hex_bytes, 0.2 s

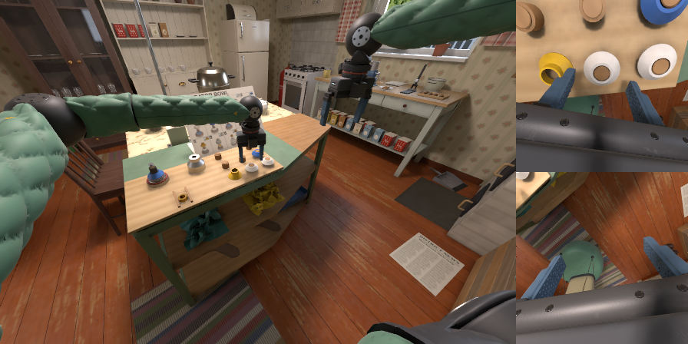R 263 208 534, 0 100 0, 97 0 23, 110. L -28 407 612, 0 100 0, 97 0 22, 72. Camera 1262, 0 62 79, 100 0 0

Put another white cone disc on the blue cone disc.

8028018018008007FF0007FF7FD8C08008007FF586
